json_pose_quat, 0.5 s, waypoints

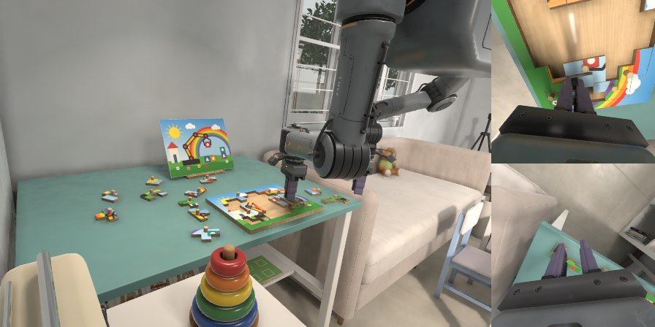R 290 -136 72, 0 0 -100, -81 59 0, 28. L 372 103 42, 0 0 -100, 98 -18 0, 11. Base. Camera -358 683 408, 85 -46 -27, -45 -89 8
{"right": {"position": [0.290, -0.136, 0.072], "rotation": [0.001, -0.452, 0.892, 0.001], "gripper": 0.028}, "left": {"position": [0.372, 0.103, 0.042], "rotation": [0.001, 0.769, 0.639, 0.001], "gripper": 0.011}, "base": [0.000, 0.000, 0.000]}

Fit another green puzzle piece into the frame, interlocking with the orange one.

{"left": {"position": [0.373, 0.103, 0.031], "rotation": [0.002, 0.769, 0.640, 0.000], "gripper": 0.000}}
